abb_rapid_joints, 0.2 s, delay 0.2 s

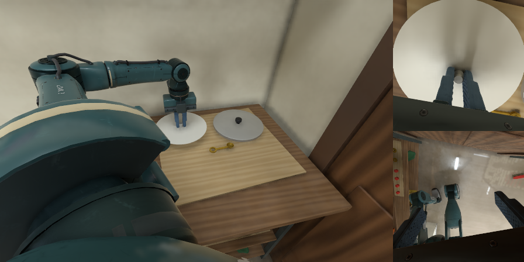R joints 103 62 -76 125 110 -107 66, 338 -238 251, 0 0 -100, 1 -100 0, 110. L joints 91 96 -100 98 89 -82 70, 333 546 67, -1 0 -100, 93 -38 -1, 15. Torso joints 348. Base. Head 55 40. Camera 78 70 485, 43 63 -65, 82 -57 0
T_ROB_R: MoveAbsJ [103.3,61.6,-76.3,124.6,110.4,-107.1,66.4], vmax, fine, tool0;
T_ROB_R: g_MoveTo 110.0;
T_ROB_L: MoveAbsJ [91.3,95.9,-99.8,98.3,88.8,-82.4,70.3], vmax, fine, tool0;
T_ROB_L: g_MoveTo 14.8;
Set_torso [347.9];
Set_base [0.0,0.0,0.0];
Set_head [55.4,40.3];

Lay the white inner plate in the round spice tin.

T_ROB_R: MoveAbsJ [103.5,61.5,-76.1,124.5,110.6,-107.3,66.4], vmax, fine, tool0;
T_ROB_L: MoveAbsJ [95.4,105.7,-94.1,100.4,89.8,-92.9,62.2], vmax, fine, tool0;
T_ROB_L: g_MoveTo 0.0;
Set_torso [346.3];
Set_base [-0.1,0.1,0.0];
